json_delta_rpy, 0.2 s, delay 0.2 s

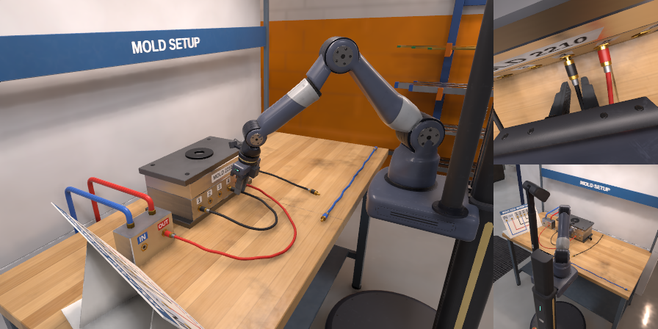R 569 274 58, 29 -1 -96, -1 -100 1, 21. Base. Camera -2 1139 588, 49 -78 -39, -85 -52 -3

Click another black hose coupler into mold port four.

{"arm": {"rotation": {"roll": -0.2, "pitch": 0.1, "yaw": 0.0}, "grip": 0.00}}
